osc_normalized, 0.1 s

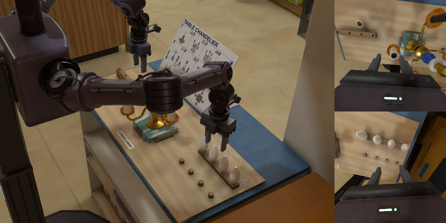R 506 -367 1007, 0 1 -100, 35 -94 -1, 52. L 479 136 1043, 0 0 -100, 1 -100 0, 52. Base. Camera -199 -1228 2022, 40 67 -62, 86 -50 1

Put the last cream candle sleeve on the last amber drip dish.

[0.000, 0.000, 0.000, 0.000, 0.000, 0.000, 0.05, 0.064, 0.120, -0.059, 0.000, 0.000, 0.000, 0.06, 0.000, 0.000, 0.000]
